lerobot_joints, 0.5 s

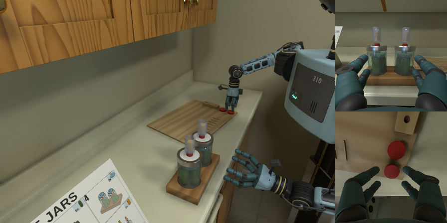R joints 88 129 -111 125 -103 70 -62, 199 -503 56, 0 0 -100, -50 -86 0, 47, tips 18 -32 131, 19 32 132, -19 32 131, -19 -32 131. L joints -39 26 -25 122 15 25 78, 358 76 116, 86 -48 17, -49 -87 0, 96, tips 19 57 131, 19 -56 131, -19 -56 131, -19 56 131. Torso joints 815. Base. Camera 576 637 622, 1 -89 -46, -100 0 -3
{"right_j1.pos": 87.5, "right_j2.pos": 129.4, "right_j3.pos": -111.4, "right_j4.pos": 125.5, "right_j5.pos": -102.7, "right_j6.pos": 70.3, "right_j7.pos": -61.8, "right_grip.pos": 43, "right_thumb_x.pos": 18.3, "right_thumb_y.pos": -31.6, "right_thumb_z.pos": 131.3, "right_index_x.pos": 18.6, "right_index_y.pos": 32.1, "right_index_z.pos": 131.5, "right_middle_x.pos": -18.6, "right_middle_y.pos": 31.7, "right_middle_z.pos": 131.2, "right_ring_x.pos": -18.6, "right_ring_y.pos": -31.8, "right_ring_z.pos": 131.0, "left_j1.pos": -39.2, "left_j2.pos": 26.0, "left_j3.pos": -24.7, "left_j4.pos": 121.8, "left_j5.pos": 14.9, "left_j6.pos": 24.5, "left_j7.pos": 77.9, "left_grip.pos": 86, "left_thumb_x.pos": 18.5, "left_thumb_y.pos": 56.5, "left_thumb_z.pos": 130.6, "left_index_x.pos": 18.6, "left_index_y.pos": -55.9, "left_index_z.pos": 131.4, "left_middle_x.pos": -18.6, "left_middle_y.pos": -56.4, "left_middle_z.pos": 131.3, "left_ring_x.pos": -18.6, "left_ring_y.pos": 56.2, "left_ring_z.pos": 131.0, "t1.pos": 814.8, "forward.pos": 0.0, "left.pos": 0.0, "turn_left.pos": 0.0}

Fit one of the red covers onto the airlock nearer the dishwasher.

{"right_j1.pos": 86.9, "right_j2.pos": 126.7, "right_j3.pos": -116.3, "right_j4.pos": 122.9, "right_j5.pos": -104.9, "right_j6.pos": 65.0, "right_j7.pos": -60.6, "right_grip.pos": 43, "right_thumb_x.pos": 18.3, "right_thumb_y.pos": -31.8, "right_thumb_z.pos": 131.4, "right_index_x.pos": 18.6, "right_index_y.pos": 32.5, "right_index_z.pos": 131.5, "right_middle_x.pos": -18.6, "right_middle_y.pos": 31.9, "right_middle_z.pos": 131.2, "right_ring_x.pos": -18.6, "right_ring_y.pos": -32.5, "right_ring_z.pos": 131.0, "left_j1.pos": -39.2, "left_j2.pos": 26.0, "left_j3.pos": -24.7, "left_j4.pos": 121.8, "left_j5.pos": 14.9, "left_j6.pos": 24.6, "left_j7.pos": 77.9, "left_grip.pos": 86, "left_thumb_x.pos": 18.5, "left_thumb_y.pos": 57.3, "left_thumb_z.pos": 130.5, "left_index_x.pos": 18.6, "left_index_y.pos": -55.9, "left_index_z.pos": 131.4, "left_middle_x.pos": -18.6, "left_middle_y.pos": -56.9, "left_middle_z.pos": 131.1, "left_ring_x.pos": -18.6, "left_ring_y.pos": 56.5, "left_ring_z.pos": 130.8, "t1.pos": 814.8, "forward.pos": -0.1, "left.pos": 0.1, "turn_left.pos": 0.0}
